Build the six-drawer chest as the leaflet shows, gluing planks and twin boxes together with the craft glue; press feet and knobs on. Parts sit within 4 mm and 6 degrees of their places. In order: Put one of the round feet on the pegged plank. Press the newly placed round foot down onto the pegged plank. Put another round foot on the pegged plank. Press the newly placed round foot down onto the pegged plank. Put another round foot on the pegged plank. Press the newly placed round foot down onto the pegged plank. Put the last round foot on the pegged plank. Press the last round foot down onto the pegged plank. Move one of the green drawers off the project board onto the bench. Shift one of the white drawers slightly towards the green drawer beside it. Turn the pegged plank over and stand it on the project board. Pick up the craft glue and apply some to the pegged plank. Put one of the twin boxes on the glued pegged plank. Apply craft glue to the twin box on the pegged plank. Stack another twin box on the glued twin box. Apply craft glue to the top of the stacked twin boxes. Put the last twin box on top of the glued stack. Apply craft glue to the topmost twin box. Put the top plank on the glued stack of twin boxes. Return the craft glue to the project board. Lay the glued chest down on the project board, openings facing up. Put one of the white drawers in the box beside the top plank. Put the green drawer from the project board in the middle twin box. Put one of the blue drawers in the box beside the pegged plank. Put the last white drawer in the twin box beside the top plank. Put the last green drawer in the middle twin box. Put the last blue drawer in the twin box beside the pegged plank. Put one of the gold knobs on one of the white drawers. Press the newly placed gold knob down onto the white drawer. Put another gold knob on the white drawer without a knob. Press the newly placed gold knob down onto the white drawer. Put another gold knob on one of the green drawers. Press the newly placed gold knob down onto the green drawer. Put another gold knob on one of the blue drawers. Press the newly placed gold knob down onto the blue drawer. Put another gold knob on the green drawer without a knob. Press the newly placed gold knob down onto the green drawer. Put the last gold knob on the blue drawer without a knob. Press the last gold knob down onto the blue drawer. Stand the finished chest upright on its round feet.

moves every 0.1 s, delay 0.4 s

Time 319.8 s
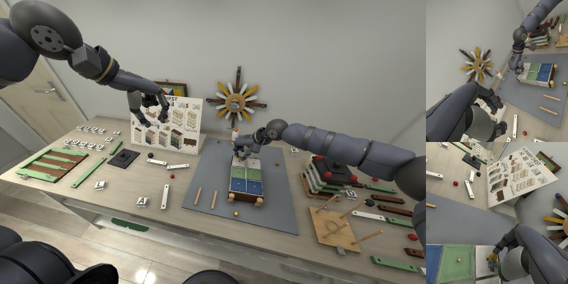C541 R535617363500600500426500567003t515534624i516560625m507545563r490542556l478542551e608556291 L464552338500600500425500434023t515473624i524434626m507434625r490460566l479460559e378528286 E513542

hold
R500503499500500501500
R500506498500500502500
R500507499
R500506500
R500504500
hold
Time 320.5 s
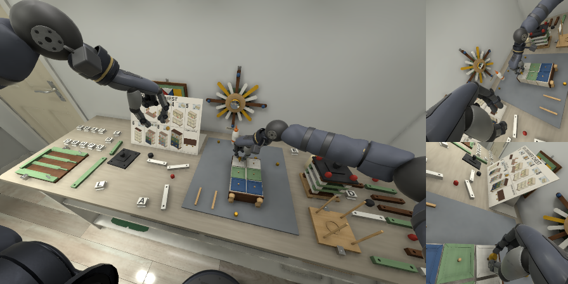C541 R535619363500600500426500567003t515534624i516560625m507545563r490542556l478542551e608557290 L464552338500600500425500434023t515473624i524434626m507434625r490460566l479460559e378528285 E513542

hold
hold
Rt501506499i501495499r500501500
Rt500501500i500499500r500501500
R500500500t500499500i500501500r500499500
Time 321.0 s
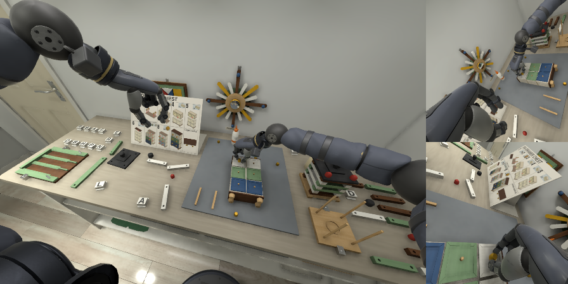C541 R535621362499600500426499567003t515534624i516560625m507545563r490542556l478542551e608559290 L464552338500600500425500434023t515473624i524434626m507434625r490460566l479460559e378528285 E513542

Rt500497500i500502500r500499500
Rt500496500i500503500
Rt500495500i500505500m500500502r500500501l500499501
Ri500503500r500498503
Rm500499507r500499506l501498505
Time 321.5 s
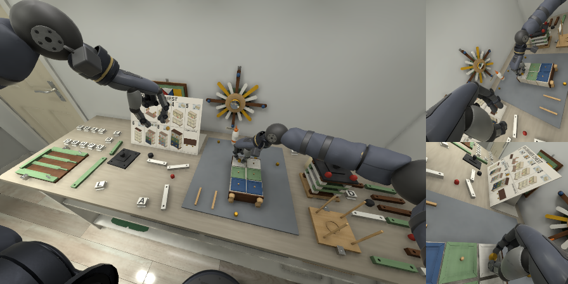C541 R535621362499600500426499567005t515533625i515562626m507545563r490542556l478542551e608559290 L464552338500600500425500434023t515473624i524434626m507434625r490460566l479460559e378528286 E513542

Rm499500506r500499504l501499504
Rr500500503l501499506
R500498500m500501503r500500502
R500494500m500500502l500499504
R500490499m500500502r500500502l500500502e501491500
